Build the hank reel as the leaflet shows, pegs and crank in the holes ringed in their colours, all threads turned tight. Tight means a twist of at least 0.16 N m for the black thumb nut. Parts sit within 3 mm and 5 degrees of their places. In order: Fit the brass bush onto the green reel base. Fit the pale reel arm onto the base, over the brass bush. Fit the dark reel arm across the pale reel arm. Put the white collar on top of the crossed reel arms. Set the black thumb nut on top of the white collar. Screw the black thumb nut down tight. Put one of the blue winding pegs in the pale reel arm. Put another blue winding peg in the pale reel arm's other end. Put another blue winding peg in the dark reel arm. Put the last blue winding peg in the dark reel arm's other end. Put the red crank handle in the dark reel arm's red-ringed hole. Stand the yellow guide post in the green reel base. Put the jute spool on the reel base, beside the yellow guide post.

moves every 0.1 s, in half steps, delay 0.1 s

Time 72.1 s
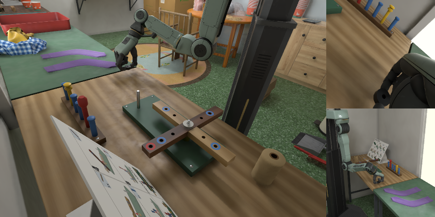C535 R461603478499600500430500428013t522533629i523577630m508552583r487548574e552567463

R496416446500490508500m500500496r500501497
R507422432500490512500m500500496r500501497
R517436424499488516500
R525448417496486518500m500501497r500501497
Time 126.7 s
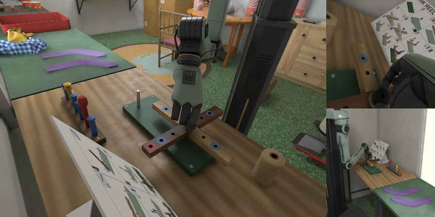C535 R524589356497600502490501401013t522534629i524578631m508553584r486550575e558568456

Rt500497499i500504499
Rt499497499i502504499
Rt494499500i506501500
Rt488501500i512498500
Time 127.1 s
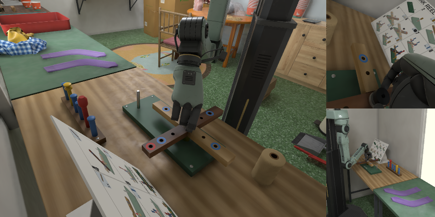C535 R524589356497600502490502401018t522531628i525582630m508553584r486550575e558568456

Rt485504500i514494500
Rt488505500i509494500
Rt496506500i503493499
Rt503509499i496491498
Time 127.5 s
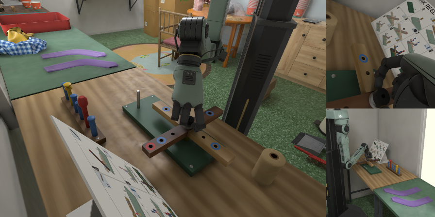C535 R524589356497600502490502401011t506535629i539576631m508553584r486550575e558568456

Rt507511498i494490497
Rt508507498
Ri495493497
Rt508506497i494493496
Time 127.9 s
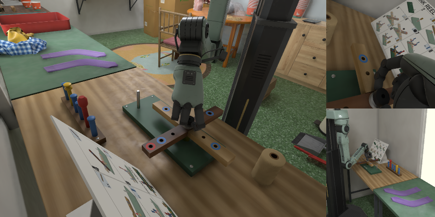C535 R524589356497600502489501401006t508539629i537573631m508553584r486550575e558568456

Rt509506497i493494496
Rt510506497i493494496
Rt511506497i493493496
Rt511506496i494492496
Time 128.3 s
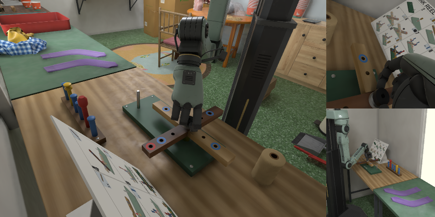C535 R524589356497600502490501401010t513537629i531577631m508553584r486550575e558568456

Rt510507496i495491496
Rt508507496
Rt503498499i498499499
Rt501497499i499503499
